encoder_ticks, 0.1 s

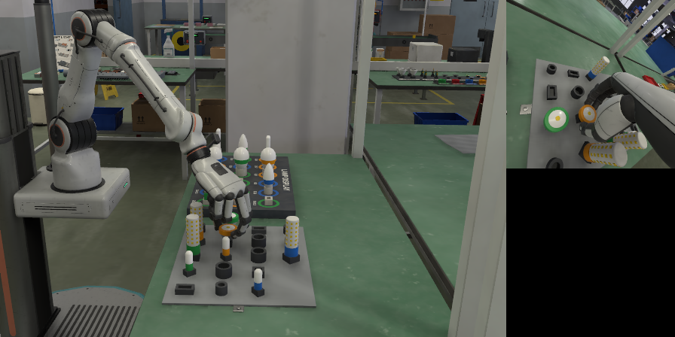R joints 34 17 113 -7 15 0, 578 -330 54, 0 0 -100, 82 -57 0, 42, tips 21 34 177, 34 97 178, 9 97 178, -14 57 87, -30 56 78. Torso joints 418. Base. Camera 678 -1632 662, -3 95 -32, 100 3 1
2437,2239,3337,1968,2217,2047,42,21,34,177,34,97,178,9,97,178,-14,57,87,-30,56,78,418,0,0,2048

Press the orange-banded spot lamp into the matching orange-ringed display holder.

2435,2220,3331,1961,2245,2042,26,23,58,171,33,86,175,8,86,174,-14,58,83,-30,57,75,418,0,0,2048
